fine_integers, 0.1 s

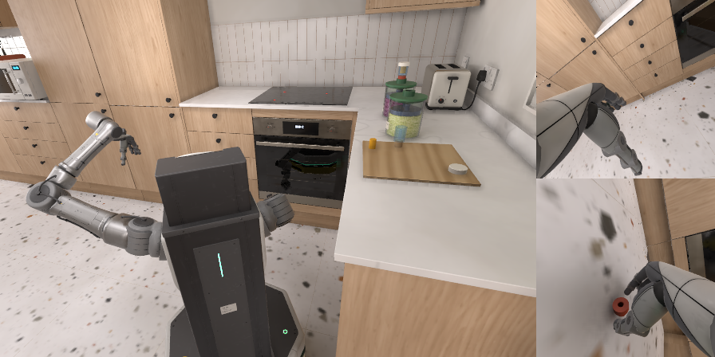R 527 -182 29, -12 -55 -83, 98 -22 0, 33, tips 13 17 134, 16 85 135, 7 47 80, -10 44 72. L 623 320 804, 0 0 -100, -94 34 0, 104, tips 9 10 133, 25 -112 135, 6 -113 135, -11 -113 131. Base. Camera -737 -3 1311, 85 -21 -47, -27 -96 -6
52671,-18159,2877,21058,16835,-6451,3317,1302,1669,13401,1635,8493,13546,658,4717,8026,-1048,4395,7157,62311,31952,80404,18032,-25698,38,10370,876,999,13307,2488,-11245,13485,649,-11257,13531,-1133,-11327,13127,0,0,0

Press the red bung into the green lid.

52666,-18120,2538,21062,16852,-6434,3323,1271,1681,13399,1637,8509,13548,698,4659,8032,-1048,4403,7157,62303,31950,80411,18031,-25699,37,10370,876,999,13307,2488,-11245,13485,649,-11257,13531,-1133,-11327,13127,-4,4,5
